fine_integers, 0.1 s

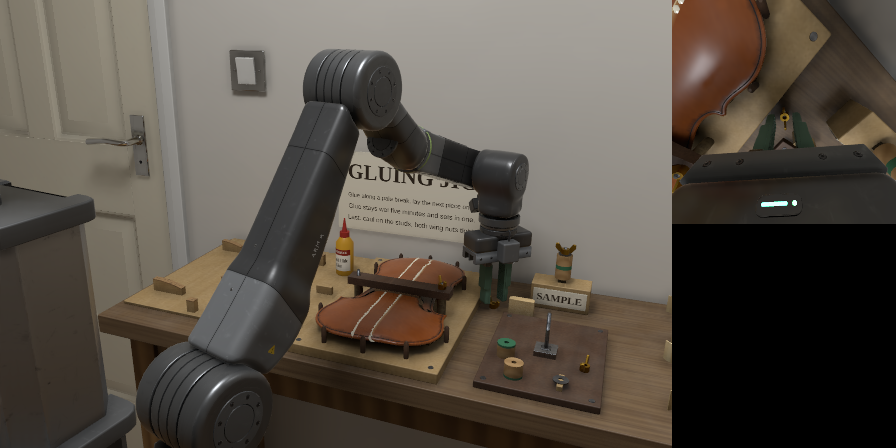R 639 -167 20, 0 0 -100, 76 -65 0, 24. Base. Camera -416 -460 507, 82 48 -31, 50 -86 -1
63934,-16713,1976,28560,13071,-20,2385,0,0,0

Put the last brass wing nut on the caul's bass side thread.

63878,-16758,1087,28555,13074,-14,2385,1,3,0
